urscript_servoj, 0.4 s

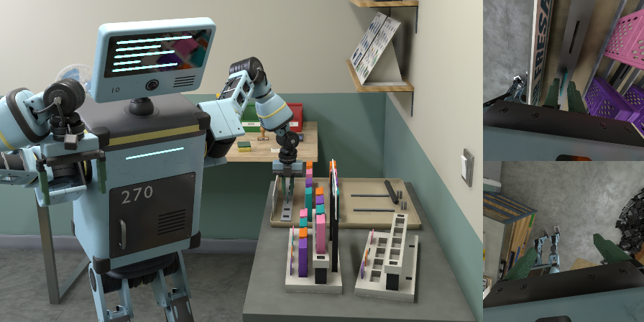R joints 134 56 -84 106 116 -115 56, 380 -299 410, 0 -1 -100, 0 -100 1, 110. L joints 59 141 -126 103 -42 28 -118, -152 648 63, -1 0 -100, 62 79 0, 17. Torso joints 491. Base. Camera 1616 -629 833, -82 50 -28, 53 85 -3
servoj([2.3377, 0.9820, -1.4606, 1.8512, 2.0315, -2.0009, 0.9852]) # right
rq_move(0) # right
servoj([1.0339, 2.4570, -2.1977, 1.8002, -0.7388, 0.4921, -2.0615]) # left
rq_move(216) # left
set_torso([0.491])
set_base([0.000, 0.000, 0.0000])

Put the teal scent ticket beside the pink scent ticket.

servoj([1.0609, 2.4235, -2.2327, 1.7842, -0.7452, 0.4627, -2.0552]) # left
set_base([0.000, 0.000, 0.0001])
